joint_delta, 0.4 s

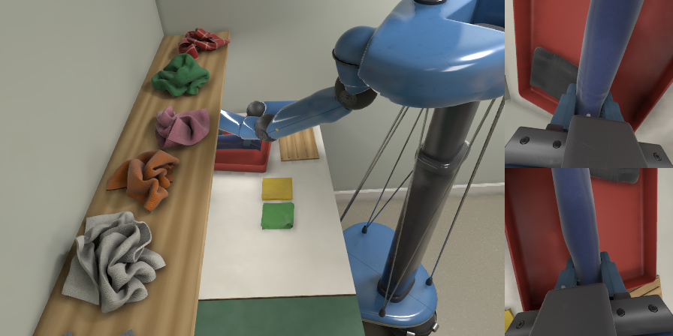R joints -44 43 49 -22 -77 2, 603 182 861, 44 -8 -89, 62 -69 37, 34. L joints 13 45 46 19 -81 -152, 724 286 859, 25 -28 -93, -62 69 -37, 36. Torso joints 661. Base. Camera -376 985 1855, 56 -47 -68, -69 -72 -8

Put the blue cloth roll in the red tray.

R500502471497525510490 L500504467502528490492 B500500500
